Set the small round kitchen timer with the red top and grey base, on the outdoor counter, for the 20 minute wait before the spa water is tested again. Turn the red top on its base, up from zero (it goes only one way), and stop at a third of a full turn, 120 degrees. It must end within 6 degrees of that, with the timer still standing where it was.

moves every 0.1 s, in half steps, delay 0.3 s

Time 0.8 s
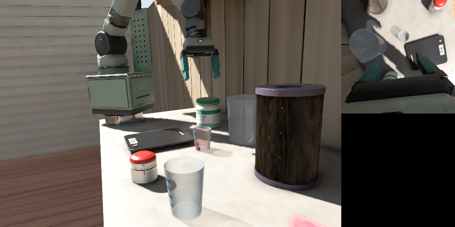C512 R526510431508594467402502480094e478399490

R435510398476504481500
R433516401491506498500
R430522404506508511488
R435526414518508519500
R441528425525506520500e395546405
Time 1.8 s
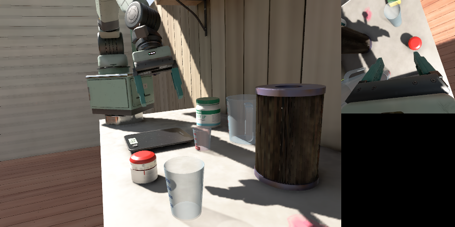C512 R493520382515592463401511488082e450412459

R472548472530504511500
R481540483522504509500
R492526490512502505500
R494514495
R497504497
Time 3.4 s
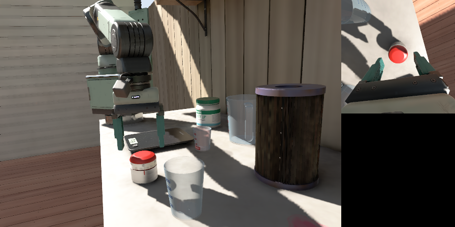C512 R481544370500600500400500495082e450457440

R500518500
R501508499500500500471
R501502499
R500502500
hold
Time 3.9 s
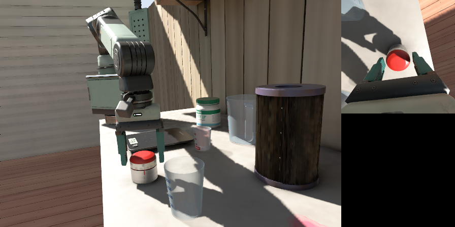C512 R481552370500600500400500495068e451464440

hold
R500508500500504500490
R500512500500508500500
R500514500499520499500
R500514500500534500500
R500514500500558500500
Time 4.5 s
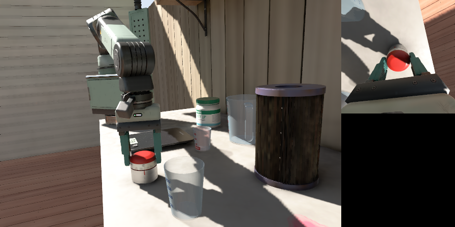C512 R481552370500600500400500496061e451465440

R499514501499580499500
R499514501500592500500
R499514501500594500500
R499514501500592500500
R499514501500594500500
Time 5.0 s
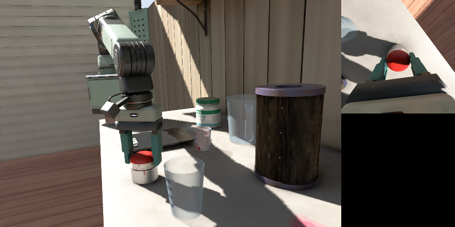C512 R481552370500600500407500538061e452465440

R499514501499592501500
R499514501499592501500
R499514501500592500500
R499514501500586500500
R499514501499572501500
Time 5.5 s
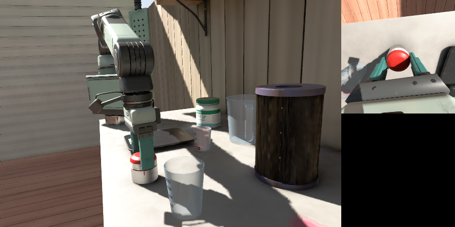C512 R481552370500600500469500595061e454464441

R500514500500558500500
R500514500500538500500
R499514501499518501500
hold
hold
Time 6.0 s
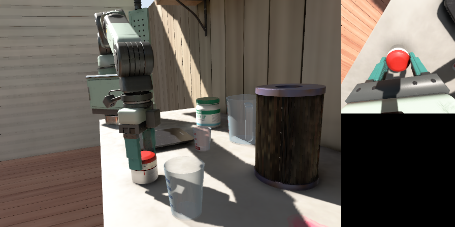C512 R481552370500600500540500591061e456464441

hold
R499508501500502500511
R499502501500502500515
hold
hold
R500500500
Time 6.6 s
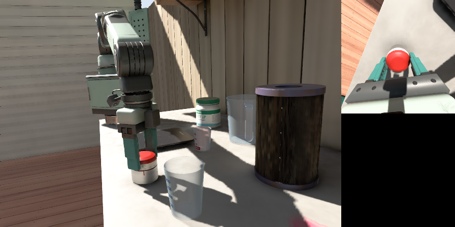C512 R482552370500600500548500588061e456464441

R500496500
R500484500
R500472500497500500500
R500458500484500497500
R499448501474500493500
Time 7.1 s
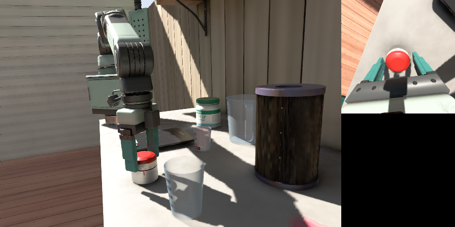C512 R481552370500600500548500588076e456463442

R499440501467500489500
R499440504458500487500
R498440511451500485500
R497436516447498484506
R495438523447498484500
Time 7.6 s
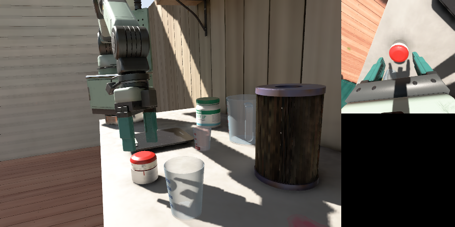C512 R481541370505598482549513586076e453440445

R493444526452500484500
R495464517471500490500
R496482507486500495500
hold
hold
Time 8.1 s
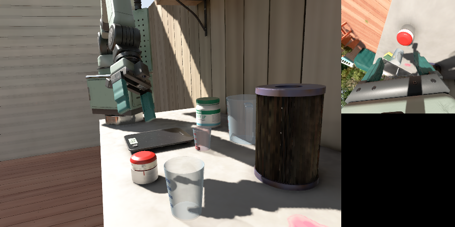C512 R480524375518578440552544573082e457414459

hold
hold
hold
hold
hold
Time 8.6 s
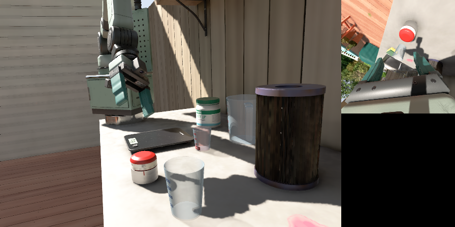C512 R480522376520573435553548570082e458413461

hold
hold
hold
hold
hold
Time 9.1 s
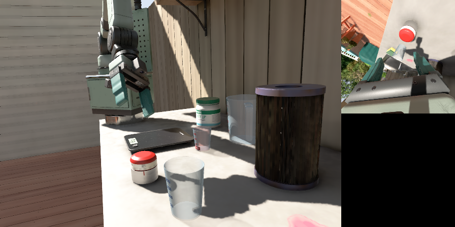C512 R480522376520574435553548570082e458413461

hold
hold
hold
hold
hold
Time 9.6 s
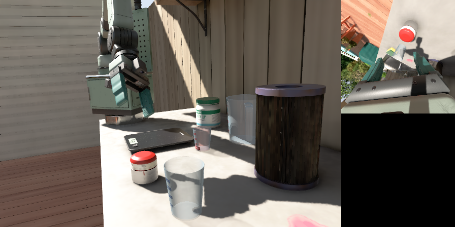C512 R480522376520574435553548570082e458413461

hold
hold
hold
hold
hold
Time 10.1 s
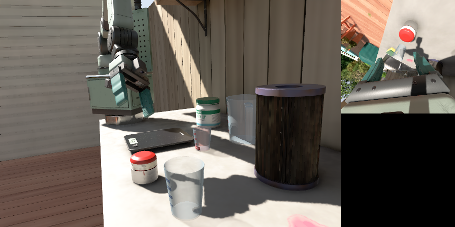C512 R480522376520574435553548570082e458413461

done
